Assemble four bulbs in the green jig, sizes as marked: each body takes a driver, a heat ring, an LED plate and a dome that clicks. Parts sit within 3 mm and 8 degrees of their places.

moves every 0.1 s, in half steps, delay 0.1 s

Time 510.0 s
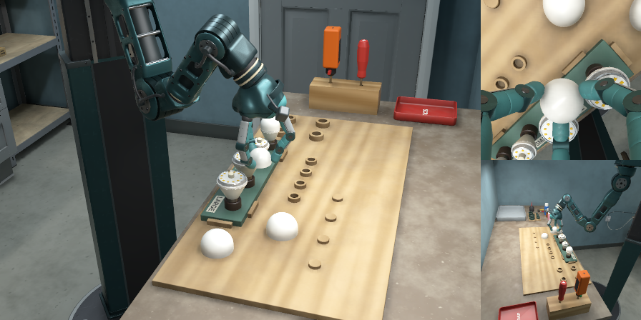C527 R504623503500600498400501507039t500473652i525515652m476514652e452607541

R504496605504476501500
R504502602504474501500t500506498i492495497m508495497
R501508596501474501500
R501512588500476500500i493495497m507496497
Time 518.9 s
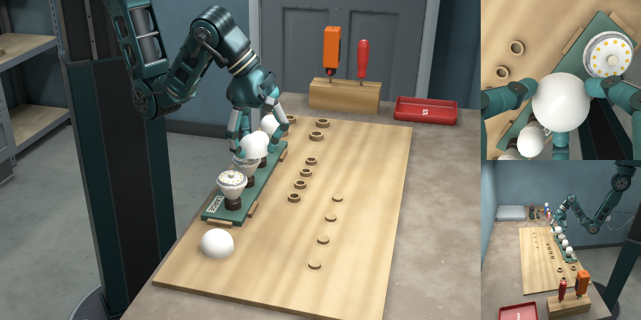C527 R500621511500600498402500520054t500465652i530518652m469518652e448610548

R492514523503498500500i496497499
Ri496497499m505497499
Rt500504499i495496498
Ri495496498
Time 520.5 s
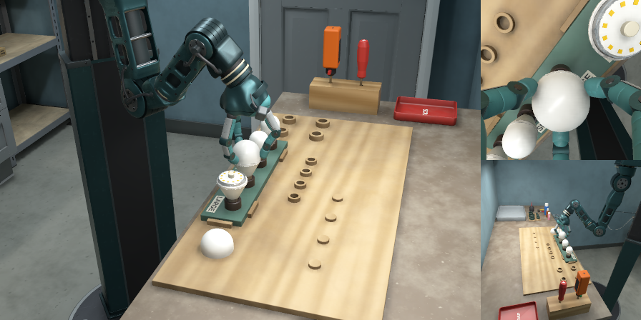C527 R497628517500600500402500518054t500465652i530518652m469518652e442611555

Rt500503499i496496499m504497499
Ri497497499m503498499
Ri497497499
Ri497496499
R500508500i496496499m504497499
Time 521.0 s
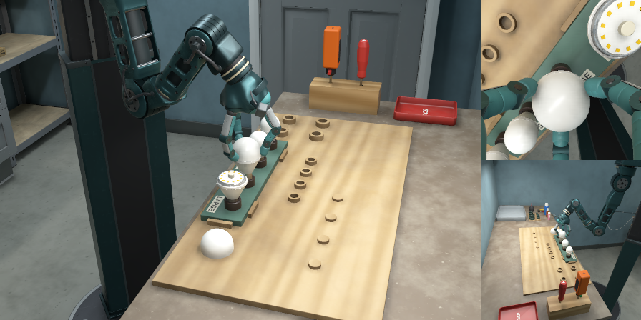C527 R497627517500600500402500518054t500465652i530518652m469518652e443611555

R500516500t500503499i497497499m503498499
Rt500501500i499499500m501499500
Rt500499500i501500500m499500500
Ri501501500m499501500
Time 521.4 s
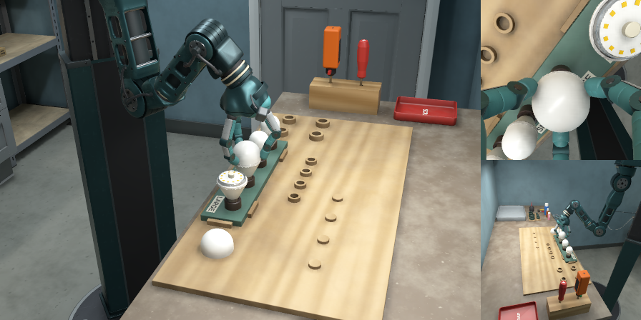C527 R497629517500600500402500518055t500465652i531518652m469518652e442612555

R500502500t500498500i502501500m498501500
Rt500497500i502501500m497501500
Rt500494500i505503500m495503500
Rt500494500i506503500m495503500
Rt500495500
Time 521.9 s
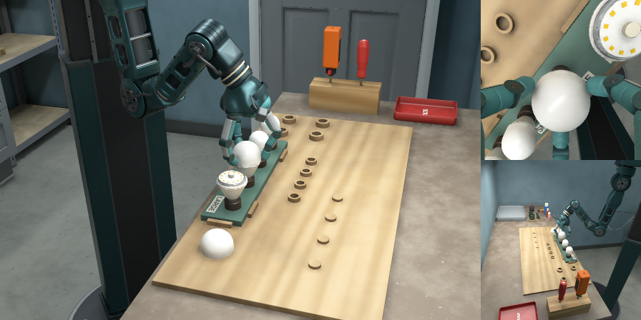C527 R497629517500600500402500518064t500460652i535520652m464520652e442612556

hold
hold
hold
R500476500
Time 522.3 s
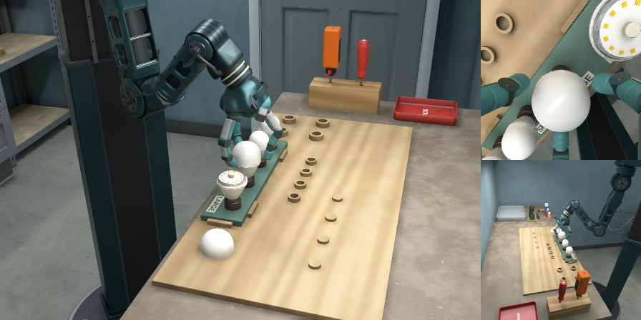C527 R497629517500600500402500518071t500456652i538522652m462522652e442612556

R500452500
R500446497
R498454490
R492468468500508500500
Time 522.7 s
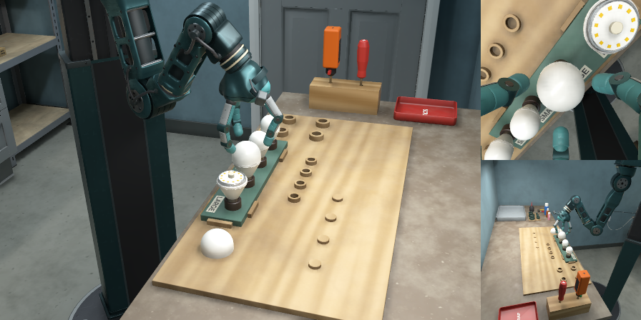C527 R497620516500600500402500518071t500456652i538522652m462522652e446611552

R484482441500514500500
R477496416501518501500
R472506401499520501500
R470514396499520501500
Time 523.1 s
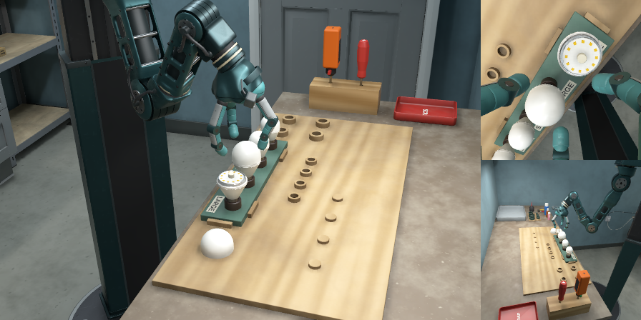C527 R493617502500600500404500529071t500456652i538522652m462522652e449608544

R472520398500518500500
R472528401499516499500
R472536403497514500500
R477546413497510500500
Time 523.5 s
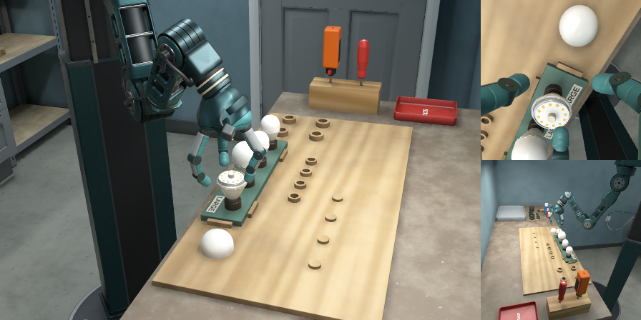C527 R487622480500600501409500541071t500456652i538522652m462522652e448606534

R481552426497508500500
R485552451
R493546475
R497528492
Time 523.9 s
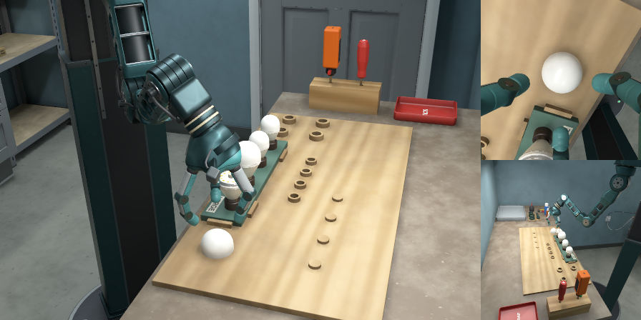C527 R483634466500600500411500545071t500456652i538522652m462522652e446604530

R500510500
R501502501
hold
R500504500
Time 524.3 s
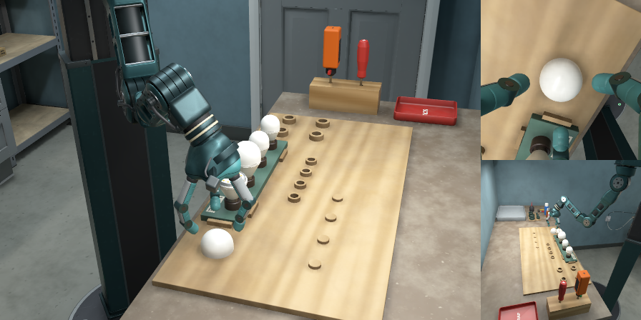C527 R483635466500600500411500545071t500456652i538522652m462522652e446604530

R500520500
R500536500
R500546500
R500548500
